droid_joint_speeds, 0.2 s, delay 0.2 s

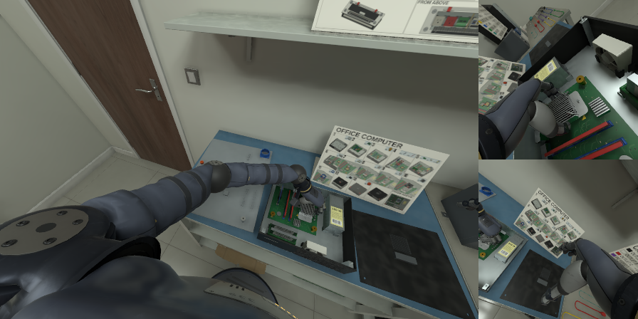R joints 83 101 -73 129 -101 64 -149, 409 -409 374, 0 0 -100, 100 0 0, 96, tips 15 -12 123, 21 106 124, 4 106 125, -13 107 122, -28 104 102. L joints 56 -2 -85 51 87 -44 -50, 509 -148 45, 2 -1 -100, 2 100 0, 54, tips 16 -11 124, 24 -80 125, 6 -80 125, -10 -43 56, -22 -42 51. Torso joints 820. Base. Camera 122 28 727, 60 24 -76, 37 -93 0

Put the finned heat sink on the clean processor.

[0.00, 0.01, 0.00, 0.01, 0.00, 0.00, 0.00, 0.00, 0.000, 0.000, 0.000, 0.000, 0.000, 0.000, 0.000, 0.000, 0.000, 0.000, 0.000, 0.000, 0.000, 0.000, 0.000, 0.00, 0.01, -0.01, 0.02, -0.01, 0.00, 0.02, 0.34, 0.000, 0.022, 0.000, -0.001, -0.020, 0.000, 0.000, -0.019, 0.000, 0.000, 0.000, 0.000, 0.000, 0.000, 0.000, 0.000, 0.000, 0.000, 0.00]
